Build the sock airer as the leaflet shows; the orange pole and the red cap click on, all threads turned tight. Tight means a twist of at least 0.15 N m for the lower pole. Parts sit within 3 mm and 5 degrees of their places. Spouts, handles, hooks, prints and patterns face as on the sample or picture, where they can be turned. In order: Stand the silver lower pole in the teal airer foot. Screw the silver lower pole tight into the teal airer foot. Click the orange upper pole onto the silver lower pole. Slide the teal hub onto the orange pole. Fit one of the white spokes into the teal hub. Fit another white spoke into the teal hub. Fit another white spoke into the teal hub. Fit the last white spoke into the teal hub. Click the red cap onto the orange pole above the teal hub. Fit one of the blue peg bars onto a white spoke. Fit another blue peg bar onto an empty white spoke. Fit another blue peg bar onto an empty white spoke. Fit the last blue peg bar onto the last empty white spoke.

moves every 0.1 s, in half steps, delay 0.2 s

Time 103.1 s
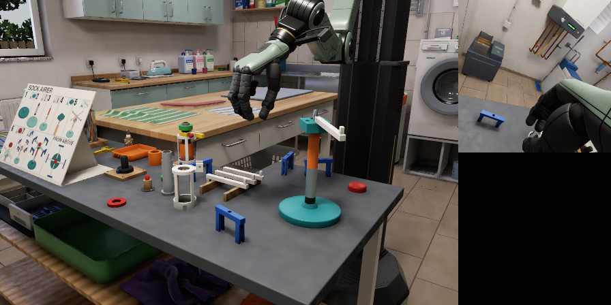C516 R513539457495600496409494458019t519537648i531575650m508576649r486549580e582504548

R443542573498480499500
R453542579500482500500
R460544583500482500500
R467546584499482502500
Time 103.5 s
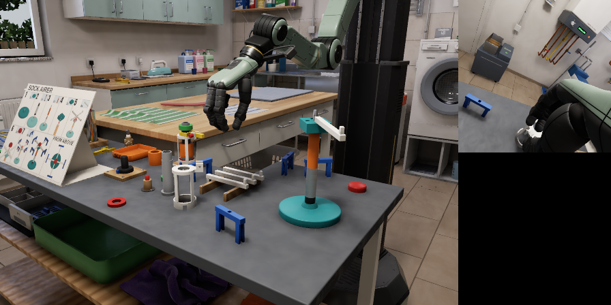C516 R499549472496600495417494445019t519537648i531575650m508576649r486549580e577509559

R471554579499482502500
R473564573500480500500
R477576562502480501500
R482584549502482501500
